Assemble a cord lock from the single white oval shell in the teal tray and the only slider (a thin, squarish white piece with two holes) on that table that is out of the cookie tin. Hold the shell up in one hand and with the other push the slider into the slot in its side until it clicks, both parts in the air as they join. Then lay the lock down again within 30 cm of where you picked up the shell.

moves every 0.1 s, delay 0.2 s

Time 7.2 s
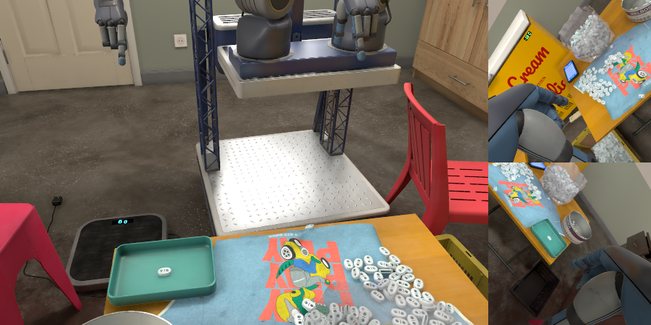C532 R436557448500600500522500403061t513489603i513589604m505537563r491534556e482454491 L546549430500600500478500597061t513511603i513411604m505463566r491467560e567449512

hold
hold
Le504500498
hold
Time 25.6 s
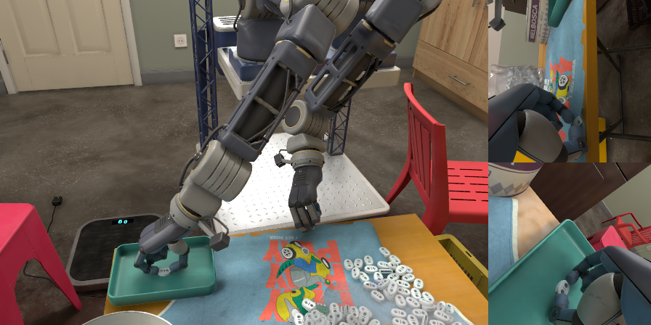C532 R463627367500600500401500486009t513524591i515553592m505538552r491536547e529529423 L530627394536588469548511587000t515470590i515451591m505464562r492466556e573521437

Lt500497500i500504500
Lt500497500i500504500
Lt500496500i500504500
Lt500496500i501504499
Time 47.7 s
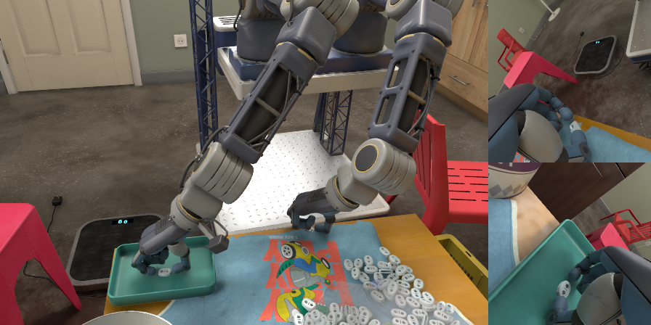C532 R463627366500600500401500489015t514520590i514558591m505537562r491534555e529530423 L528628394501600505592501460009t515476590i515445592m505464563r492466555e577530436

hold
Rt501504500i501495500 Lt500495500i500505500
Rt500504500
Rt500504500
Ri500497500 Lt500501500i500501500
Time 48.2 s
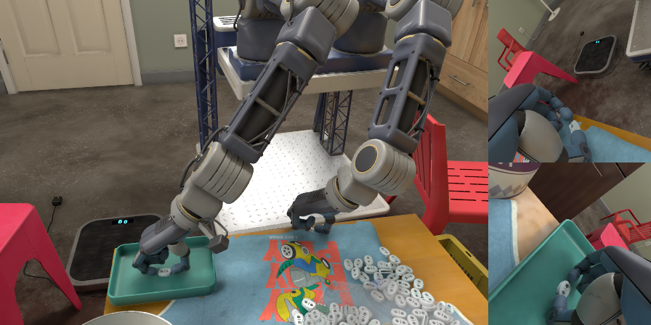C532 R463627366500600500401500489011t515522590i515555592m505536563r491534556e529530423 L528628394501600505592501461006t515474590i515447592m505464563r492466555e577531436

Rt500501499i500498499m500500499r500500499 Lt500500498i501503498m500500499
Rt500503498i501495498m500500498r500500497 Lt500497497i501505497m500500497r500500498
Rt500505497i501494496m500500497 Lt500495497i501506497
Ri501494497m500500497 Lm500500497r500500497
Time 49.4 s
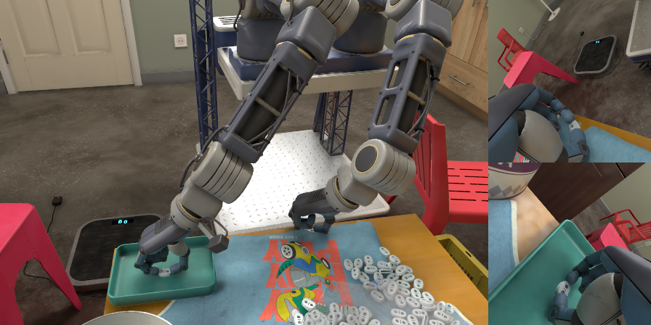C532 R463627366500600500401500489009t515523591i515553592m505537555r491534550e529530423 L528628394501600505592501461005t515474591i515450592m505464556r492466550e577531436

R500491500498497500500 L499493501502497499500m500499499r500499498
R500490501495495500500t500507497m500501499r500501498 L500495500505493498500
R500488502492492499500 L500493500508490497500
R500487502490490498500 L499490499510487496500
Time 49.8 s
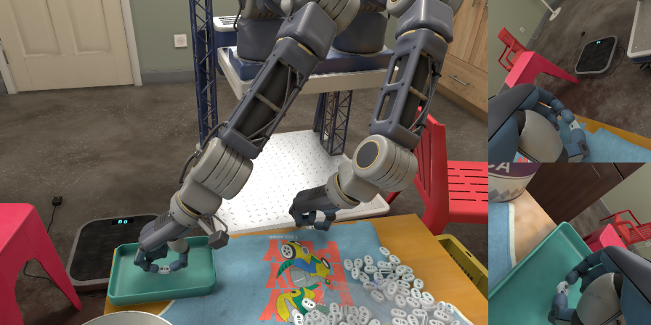C532 R463624366500600498401500486009t515523591i515553592m505537554r491535548e529526423 L528626394501600508593501464005t515474591i515450592m505463553r492466548e577529436

R500486502489489497500 L499488498510485496500r500499499
R500486502488489497500 L498488498510485497500
R499487502488489496500 L498488497511485498500
R500488502489489496500 L498487497511485498500
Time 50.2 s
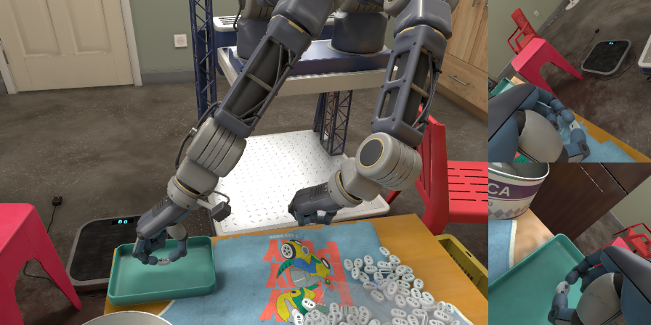C532 R464619366505598483404500472009t514523591i515553592m505538553r491536547e525514425 L528622394504597522599500483005t515474591i515450592m505463553r492465547e575528436

R499489502489489496500 L498487496511485499500
R500490502490489495500 L497487495511486500500e498503500
R499490502490489494500 L496488495511485501500e497502500
R500490501490489494500 L495488494511485501500e501504500
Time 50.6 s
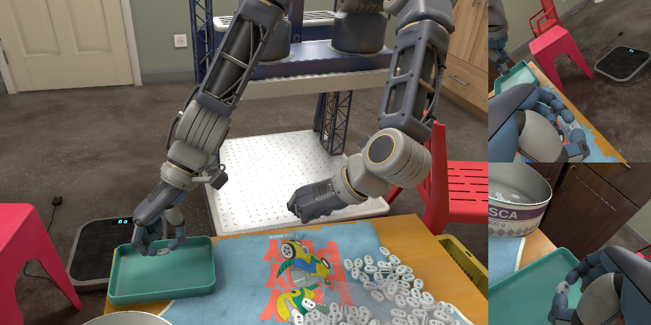C532 R464614367515594469410500456009t514523591i515553592m505538553r491536547e511504427 L527616393498592539600499506005t515474591i515450592m505463553r492464547e575528436

R500490501490489494500 L495488493510485502500e503504499
R500492501490489493500 L494489493510485502500
R499493501490489493500 L493489493511485503500
R499493501491489492500 L493490492511485504500
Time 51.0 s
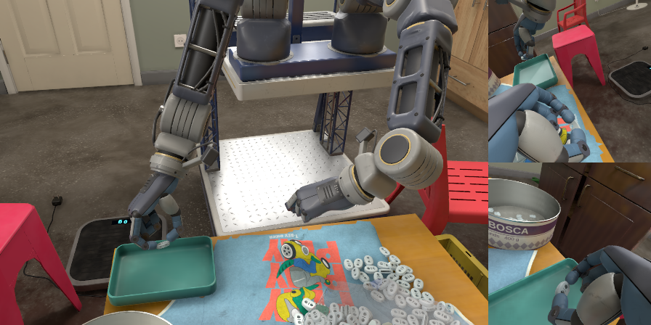C532 R464610366529586459419500442009t514523591i515553592m505538553r491536547e493499431 L524611390486584552596499528005t515474591i515450592m505463553r492464547e575529436

R500493501491488492500 L492490491510485505500
R499494501491488492500 L490491491509485505500
R500495501492489491500 L489491491509485505500
R500495501493489491500e473511508 L489492491509485506500
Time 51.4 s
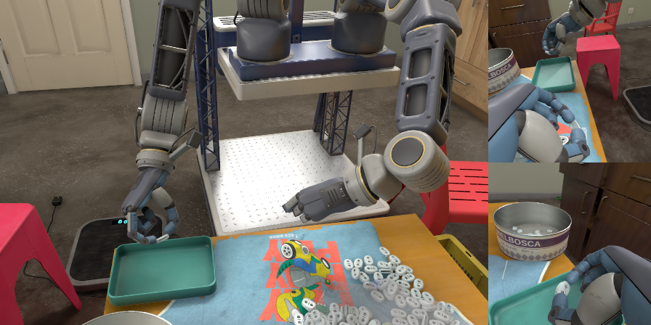C532 R465607366546576454430500429009t514523591i515553592m505538553r491536547e477500436 L520607386468574559587498549005t515474591i515450592m505463553r492464547e577531436

R499495501493489491500 L488493490508485507500
R500497501493489491500 L487493490508485507500
R500497500493489490500 L486494491508485508500
R500497500494489490500 L485494491507485508500
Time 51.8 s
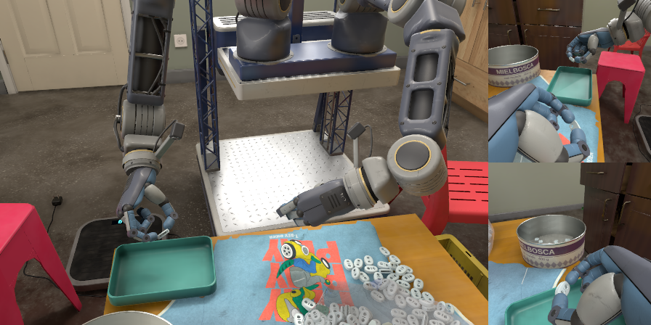C532 R465605367563564456442500418009t514523591i515553592m505538553r491536547e465505439 L514603382448562559574498567005t515474591i515450592m505463553r492464547e579533436

R500497500494489490500 L485495490507485509500
R500497500494489490500 L484495490506485509500
R500498500495489489500 L482496491506485509500
R500498500496489489500 L481496492505485510500
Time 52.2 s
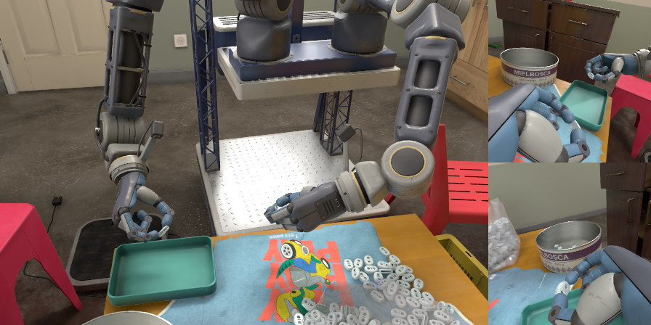C532 R465604366578549462457500410009t514523591i515553592m505538553r491536547e457513441 L507601377429548551558498582005t515474591i515450592m505463553r492464547e581535436

R501499500496489489500 L481497492504485510500
R500499500496489489500 L481498492504485510500
R500499499496489489500 L479498493504485511500
R501500499497489489500 L478498494503485511500
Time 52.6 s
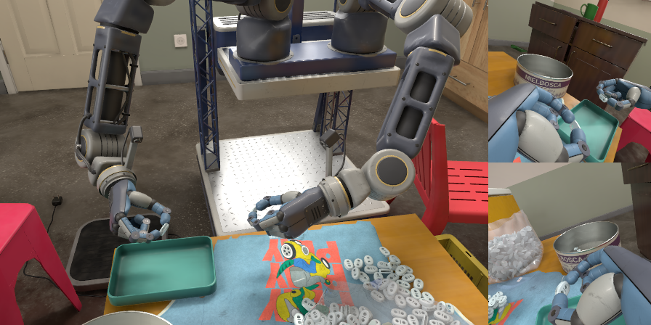C532 R466603367591533474473500404009t514523591i515553592m505538553r491536547e453524441 L498599372413533536538499592005t515474591i515450592m505463553r492464547e583540436

R501500499498489489500 L477499495502485511500
R501500499498489489500 L477499496501485512500
R501500499499490489500 L477499497501485512500e499541507
R501500499499490489500 L477500498500485511500e492540508
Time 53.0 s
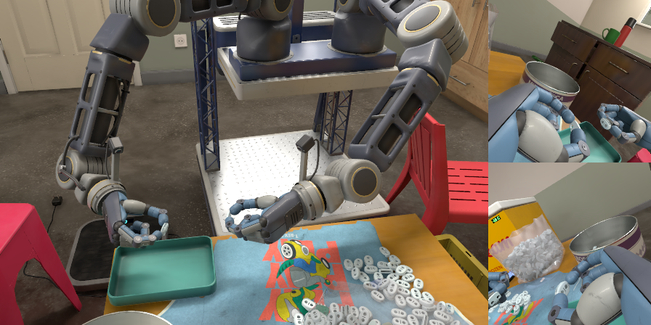C532 R466603366598517489489500401009t514523591i515553592m505538553r491536547e452539441 L488599369403516517517499599005t515474591i515450592m505463553r492464547e586553437

R501499500499491491500 L480500499500488509500
R501500500500494493500 L486500500500491506500
R501499500500497496500 L494499500499495503500
hold
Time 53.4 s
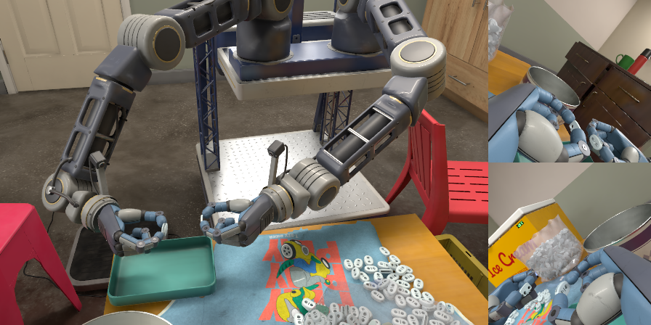C532 R467603366600502504504500400009t514523591i515553592m505538553r491536547e454553441 L479598367400502497497499600005t515474591i515450592m505463553r492464547e582566440

L500499501
hold
L498498501501500500500
L488497500503502498500
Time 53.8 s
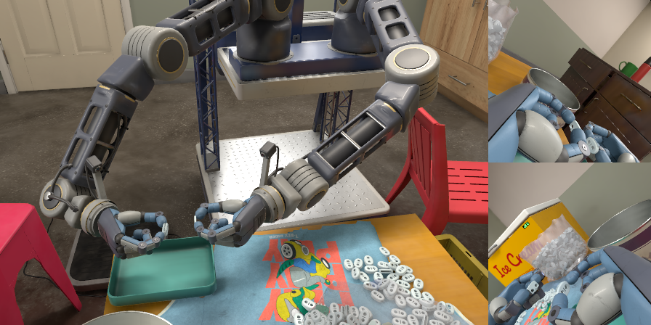C532 R467603366600500505505500400009t514523591i515553592m505538553r491536547e454554441 L478599367400500495495500600005t515474591i515450592m505463553r492464547e581567440

L477497500504504496500
L476497500505505496500
L479498500505505496500
L486498500504503497500
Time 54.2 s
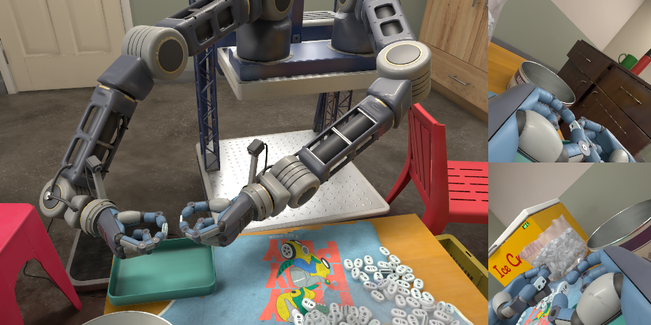C532 R467603366600500505505500400009t514523591i515553592m505538553r491536547e454554441 L471598366400504499499495600005t515474591i515450592m505463553r492464547e577565439

L492499501503502498500
L497499501
hold
hold
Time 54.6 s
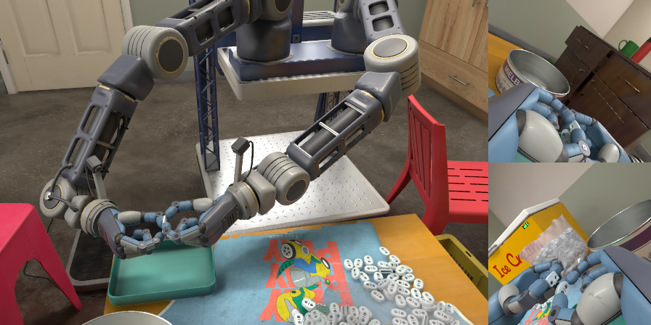C532 R467603366600500505505500400009t514523591i515553592m505538553r491536547e454554441 L466598366400507504503489599005t515474591i515450592m505463553r492464547e570562439

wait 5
L501499500498501501500
L500501500497502502500
hold
hold
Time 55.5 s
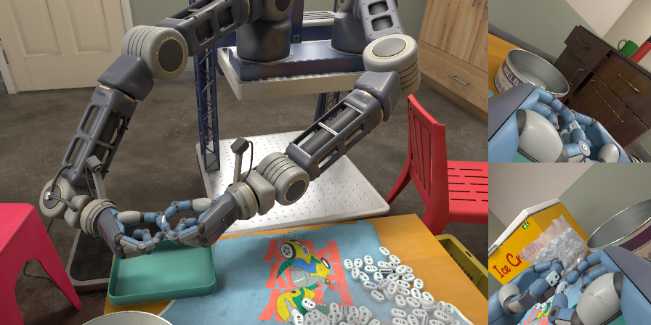C532 R467603366600500505505500400009t514523591i515553592m505538553r491536547e454554441 L466598366400507504504491600005t515474591i515450592m505463553r492464547e569562439

hold
Rt501508496i501493497 L500500502
L500501502
hold
hold
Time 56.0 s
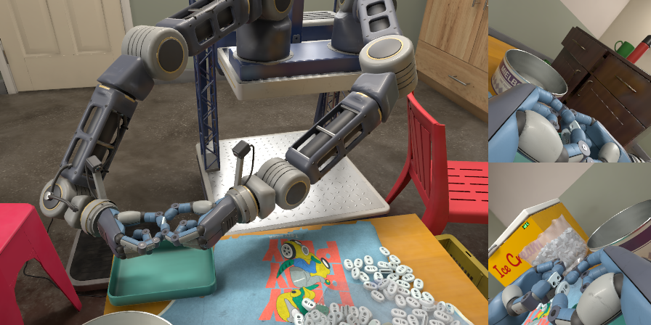C532 R467603366600500505505500400009t515523591i515553592m505538553r491536547e454554441 L466599366400506505505492600005t515474591i515450592m505463553r492464547e568562439

Lt501492496i501506497
hold
L501499501500500501500
L501499501501498502500
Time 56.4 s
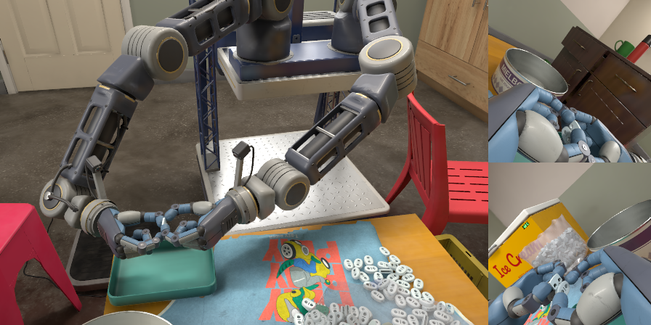C532 R467603366600500505505500400009t515524591i515553592m505538553r491536547e454554441 L465599366400506505505492600005t515474591i515450592m505463553r492464547e568563439

L501500501502496502500e503505501
hold
L500500501500498500500e499498500
L500500501500499500500
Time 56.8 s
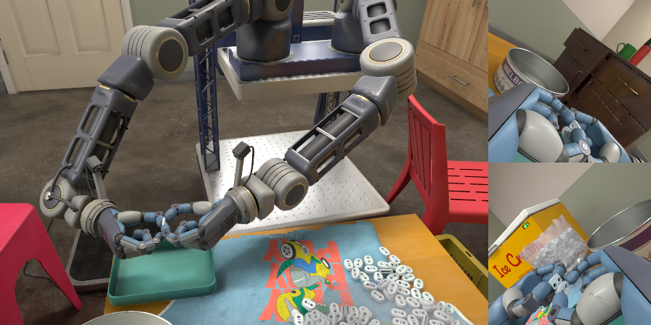C532 R467603366600500505505500400009t515524591i515553593m505538553r491536547e454554441 L466600366400504502502490600005t515474591i515449592m505463553r492464547e569564439

hold
hold
hold
L501499500
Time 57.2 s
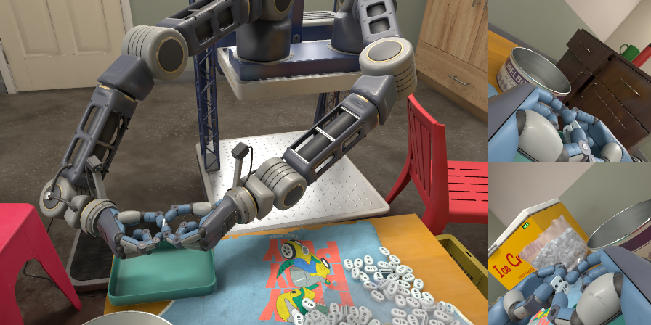C532 R467603366600500505505500400009t515524591i515553593m505538553r491536547e454554441 L466600366400504501501490599005t515474591i515449592m505463553r492464547e569563439

L501500500
hold
Rt500507497
hold
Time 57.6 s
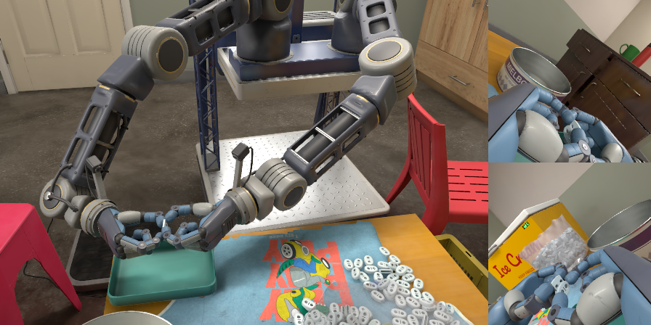C532 R467603366600500505505500400009t515524591i515553593m505538553r491536547e454554441 L466600366400504501501490600005t515474591i515449592m505463553r492464547e568564439

hold
Lt500496498i501503499
L500499501t499500500i500501500
Lt500502500i500498500
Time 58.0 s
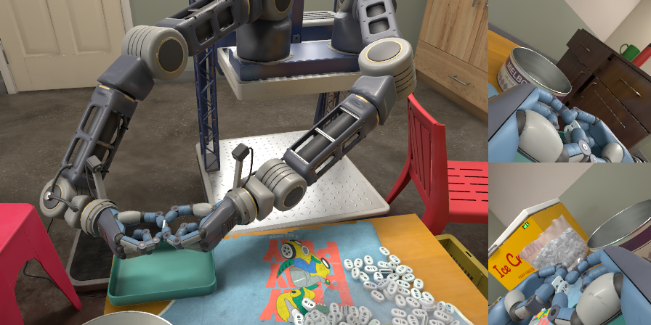C532 R467603366600500505505500400009t515524591i515553593m505538553r491536547e454554441 L466600366400504501501490600005t515474591i515449592m505463553r492464547e568564439

Lt500503500i499497500
Li499496500
Lt500501500m500501504r500501504
Lt500499500m500500505r500501505
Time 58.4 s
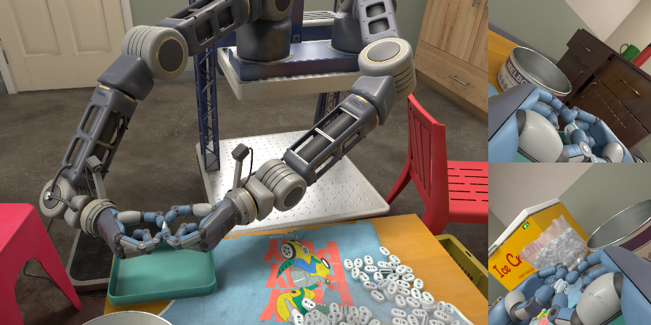C532 R467603366600500505505500400009t515524591i515553593m505538553r491536547e454554441 L466601366400504501501490600008t515476591i515447592m505463553r492464547e568564439

Lm500500506r500500506
L501497501m500500505r500501505
L501493500m500500504r500501504
L498492500t499500500
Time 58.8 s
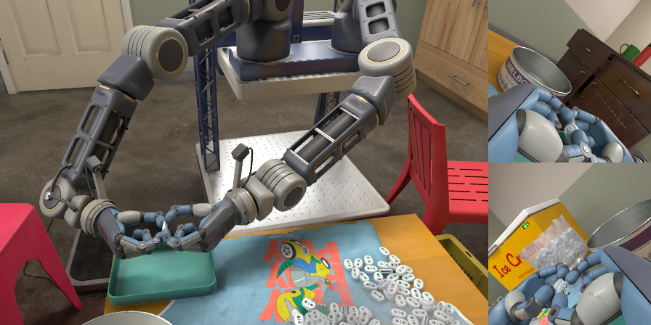C532 R467603366600500505505500400009t515524591i515553593m505538553r491536547e454554441 L466600366400504501501490600009t515476591i514445592m505463559r492465553e568563439

L495494501
L495497501m500500501
hold
hold
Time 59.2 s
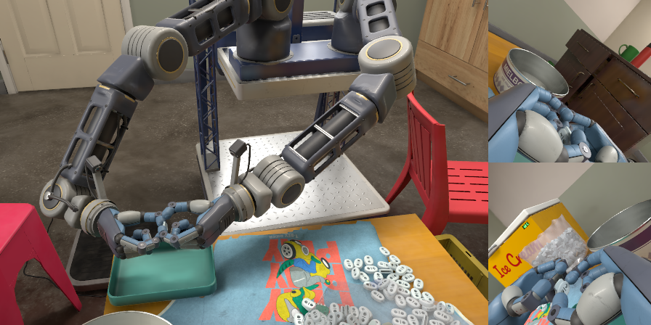C532 R467603366600500505505500400009t515524591i515553593m505538553r491536547e454554441 L464598366400503501501490599009t514476591i514445592m505463562r492466555e567562439

hold
Lt500496500i501506500
L500498501
L499498501t500496500i501506500
Li500506500
Li500506500
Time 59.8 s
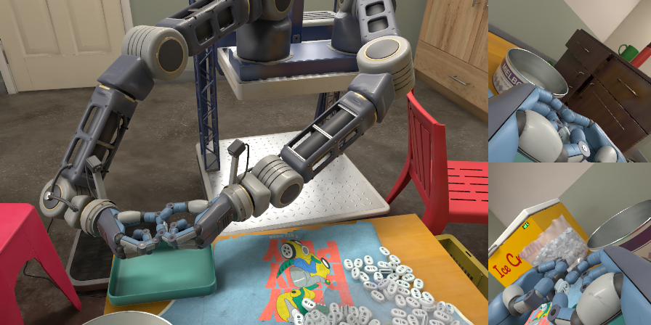C532 R467603366600500505505500400009t515524591i515553593m505538553r491536547e454554441 L464598366400504501501490600003t514473591i515450592m505463562r492466555e567562439

Lt500504500i501506499
Lt501499499i501503498
Lt500496500i500502499
Lt500495500
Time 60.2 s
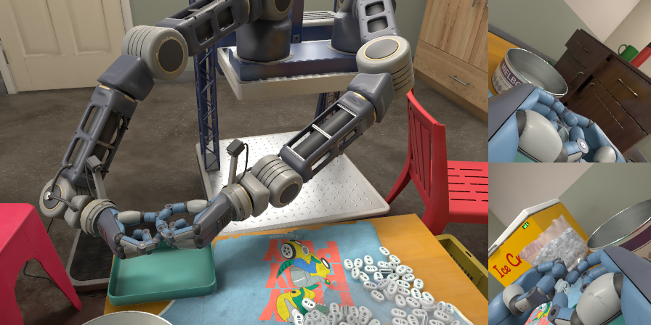C532 R467603366600500505505500400009t515524591i515553593m505538553r491536547e454554441 L464598366400504501501490600000t514473591i516457592m506463562r492466555e567562439

Lt500495500
Rt499506497i502492495 L501499500t500495500
L501500501t500495500
L500500501t500499499i500501499
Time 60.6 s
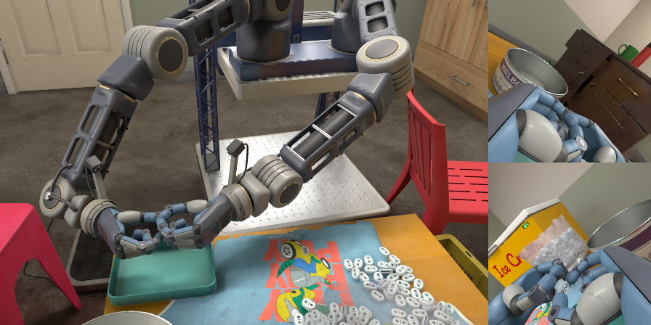C532 R467603366600500505505500400009t515524591i515553593m505538553r491536547e454554441 L464598366400503501501490599000t515468591i516457592m506463562r492466555e567562439

L500501501t501498498i501504498m500500499r500500499
Li501504498m500500497r500500498
hold
Lm500500497r500500498
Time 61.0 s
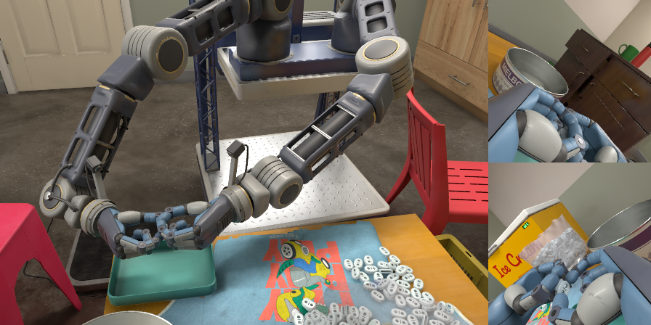C532 R467603366600500505505500400009t514523591i515553592m505538553r491536547e454554441 L464599366400504501501490600000t514467591i516457592m506463562r492466555e567563439

Lm500500498r500500498
Lm500500498
Lr500499498
Lt500498499i500502499
L501499500
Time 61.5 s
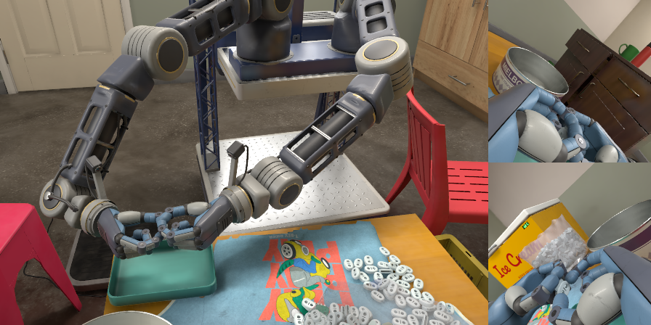C532 R467603366600500505505500400009t514523591i515553592m505538553r491536547e454554441 L464599366400504501501490600000t515467590i516458591m506463557r492466551e567563439

L501500500
L500500501
Li501501499
hold
hold
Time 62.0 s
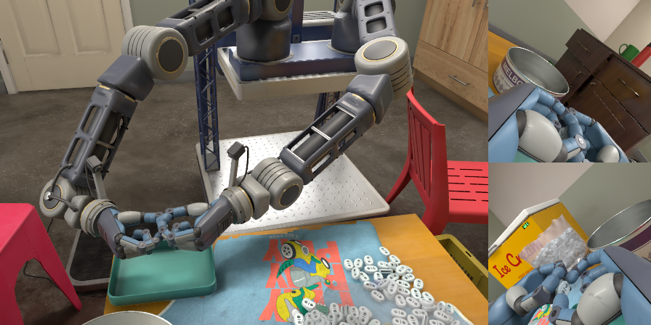C532 R467603366600500505505500400009t514523591i515553592m505538553r491536547e454554441 L464599366400504501501490600000t515467591i516458591m506463557r492465551e566563439

Rt502510496i502489495r500500501 L500500501
Rt502513494i502487493
L501501501
Rt502514493i501486492 L501501501
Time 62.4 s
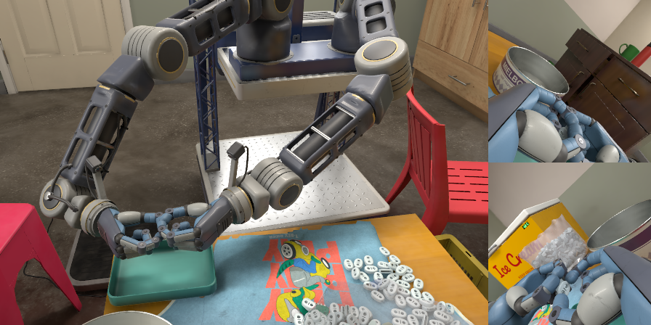C532 R467603366600500505505500400009t514523591i516553592m505538553r491536547e454554441 L464600366400504501501490600000t515467590i517457591m506463557r492465551e566563439

Rr500500499
hold
hold
L500501501
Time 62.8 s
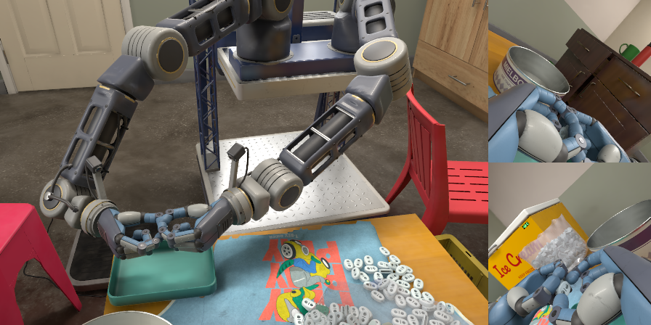C532 R467603366600500505505500400009t514523591i515553592m505538553r491536547e454554441 L464600366400504501501490600000t516467590i517457591m506463557r492465551e566563439

hold
L500502502t499496498i500504498
Lt500491495i501508495
Lt501487492i502512491m500500498r500500499
Li502511492r500500498
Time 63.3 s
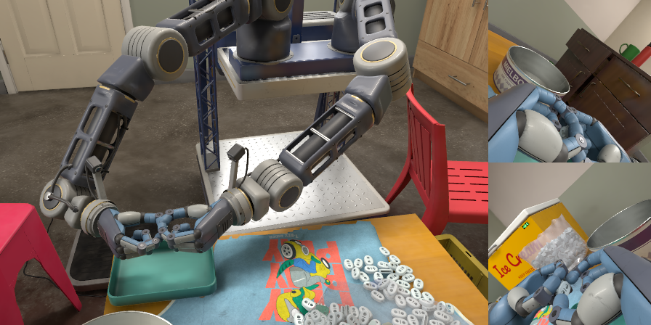C532 R467603366600500505505500400009t513524591i515553592m505538553r491536546e454555441 L464600366400503501501490600000t516467590i517458591m506463557r492465551e566564439

Lm500500497
Lr500499498
Rt503516492i503485491 Lt501486491i503513491
Rt504517491i504483490 L500502502t501484490i503514490m500499499
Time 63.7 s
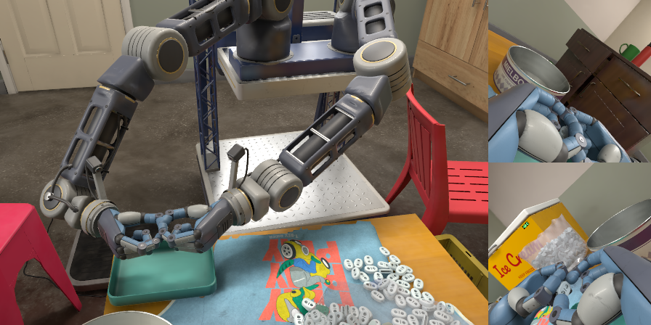C532 R467603366600500505505500400009t513524591i515553592m505538553r491536546e454555441 L464600366400503501501490600000t516466590i516459591m506463554r492465549e566564439

Rt504518491i503483490 Lm500499499r500499499
L499502502i503514489m500499499
L499502502t501484489
hold
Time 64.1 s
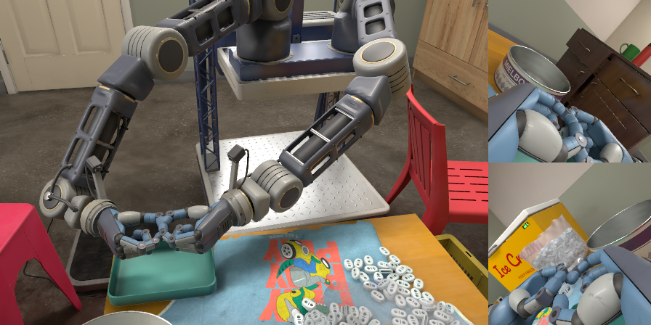C532 R467603366600500505505500400010t513523591i515553592m505538553r491536546e454555441 L464601366400503501501490600000t516466590i516459591m506462553r492464547e566564440

R501498501
hold
hold
Rt504517491i503484491 L499498502t501485490i503513490
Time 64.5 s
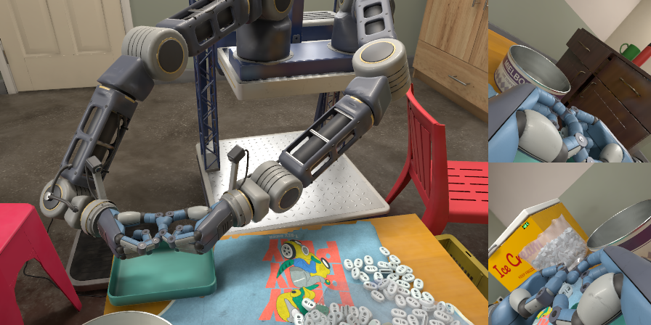C532 R467603366600500505505500400009t513523591i515553592m505538553r491536546e454555441 L464601366400503501501490600000t516466590i516459591m506462553r492463547e566564440

Rt504515493i503486493 L499495502t501487492i503511492
Rt503514493i502488493 L499493502t500488493i502510493
Rt503512494i500489494 L500493501t500489494i502509494
Rt502510495i499491495 Lt500490494
